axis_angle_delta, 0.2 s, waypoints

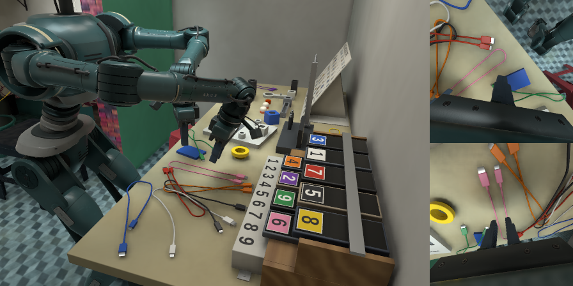R 499 -119 63, -31 6 -95, -20 -98 0, 19. L 390 -58 70, 0 0 -100, -43 90 0, 0. Base. Camera 645 -899 503, -17 88 -45, 98 19 1

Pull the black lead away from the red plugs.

right position: 0.0 -0.1 0.0; rotation: 0.96 0.04 -0.28 0.1
left position: 0.0 -0.1 0.0; rotation: 0.98 0.19 -0.10 0.1
base: 0.3 -2.0 -1.4
